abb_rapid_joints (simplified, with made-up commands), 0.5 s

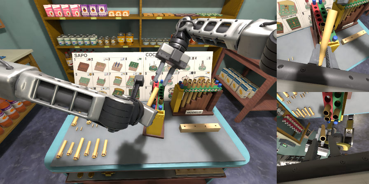R joints 103 15 -113 45 -29 101 31, 498 -83 305, -50 43 -75, -15 -90 -42, 28. L joints 93 23 -106 124 -147 68 -99, 433 -31 224, 66 -37 -65, -56 -82 -10, 16. Torso joints 477. Base. Head 0 39. Camera 126 0 552, 78 0 -63, 0 -100 0
T_ROB_R: MoveAbsJ [102.6,15.5,-112.7,45.2,-29.3,101.3,30.5], v10, fine, tool0;
T_ROB_R: g_MoveTo 27.9;
T_ROB_L: MoveAbsJ [93.1,23.4,-105.8,124.4,-147.1,67.8,-98.6], v10, fine, tool0;
T_ROB_L: g_MoveTo 16.4;
Set_torso [477.1];
Set_base [0.0,0.0,0.0];
Set_head [0.0,38.9];

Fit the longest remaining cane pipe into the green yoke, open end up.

T_ROB_R: MoveAbsJ [103.0,17.4,-115.1,54.2,-28.1,94.3,31.7], v80, fine, tool0;
T_ROB_L: MoveAbsJ [93.1,23.4,-105.8,124.4,-147.0,67.8,-98.6], v10, fine, tool0;
T_ROB_L: g_MoveTo 12.7;
